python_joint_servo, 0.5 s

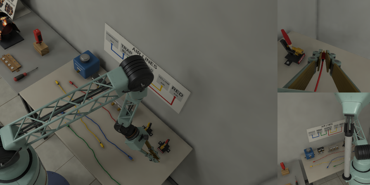R joints 20 65 122 49 -54 7, 658 -449 900, 21 -73 -65, -96 -28 1, 13. Torso joints 332. Base. Camera 46 -584 2455, 48 29 -83, 68 -72 14
arm.servo_j([0.350, 1.137, 2.132, 0.861, -0.939, 0.117])
arm.gripper.move(0.013)
torso.move(0.332)
base.move(0.000, 0.000, 0.000)

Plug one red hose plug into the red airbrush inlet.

arm.servo_j([0.476, 1.131, 2.264, 0.357, -1.094, 0.116])
arm.gripper.move(0.000)
